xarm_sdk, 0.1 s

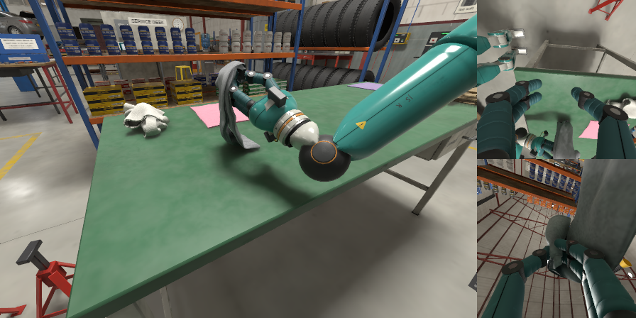R 539 -267 995, 92 8 38, 6 94 -34, 0, tips 0 -12 146, 12 5 146, -12 6 147. L 499 129 999, 0 -25 -97, 100 0 0, 45, tips 0 32 145, 12 -30 146, -12 -31 146. Base. Head -32 31. Camera 185 -47 1053, 73 -45 -52, -52 -85 0
right.set_servo_cartesian([538.8, -266.7, 995.5, -42.0, 59.5, -41.5])
right.set_gripper_position(0)
right.move_thumb(0.0, -11.7, 145.6)
right.move_index(11.5, 4.7, 146.5)
right.move_middle(-11.5, 6.2, 147.1)
left.set_servo_cartesian([499.3, 129.5, 999.5, -179.9, 14.2, 89.9])
left.set_gripper_position(305)
left.move_thumb(0.0, 31.8, 145.4)
left.move_index(11.5, -30.4, 146.3)
left.move_middle(-11.5, -30.9, 146.3)
base.move(0.0, 0.0, 0.0)
head.move(-31.5, 31.4)

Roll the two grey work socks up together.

right.set_servo_cartesian([538.8, -267.0, 988.8, -34.0, 64.2, -33.7])
right.move_thumb(0.0, 13.0, 131.9)
right.move_index(11.5, -13.1, 136.9)
right.move_middle(-11.5, -13.7, 137.1)
left.set_servo_cartesian([499.2, 129.7, 999.6, -179.9, 14.2, 89.9])
left.set_gripper_position(306)
left.move_thumb(0.0, 32.3, 145.4)
left.move_index(11.5, -30.4, 146.2)
left.move_middle(-11.5, -30.9, 146.4)
base.move(0.1, -0.1, 0.0)
